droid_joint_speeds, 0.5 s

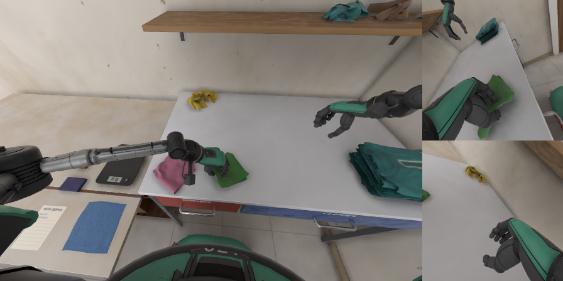R joints 114 82 -117 104 94 -45 -5, 501 -354 995, 1 0 -100, 90 43 1, 40, tips 15 20 124, 21 74 125, 4 74 125, -13 75 122, -27 77 109. L joints 57 49 -82 117 63 -41 -5, 368 13 855, 1 -8 -100, -32 94 -8, 20, tips 15 -29 124, 21 -65 126, 4 -64 125, -12 -65 122, -28 -66 110. Torso joints 301. Base. Head 6 46. Camera 110 8 1352, 64 7 -76, 10 -99 -1

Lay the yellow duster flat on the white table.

[0.00, 0.00, 0.00, 0.00, 0.00, 0.00, 0.00, 0.58, 0.000, 0.000, 0.000, 0.000, 0.000, 0.000, 0.000, 0.000, 0.000, 0.000, 0.000, 0.000, 0.000, 0.000, 0.000, 0.10, -0.16, -0.01, 0.02, -0.16, -0.49, 0.41, 0.64, 0.000, 0.004, 0.001, 0.000, -0.002, 0.001, 0.000, -0.004, 0.001, 0.000, -0.004, 0.001, 0.000, -0.003, 0.000, 0.000, 0.000, 0.000, 0.000, 0.00, 0.00]
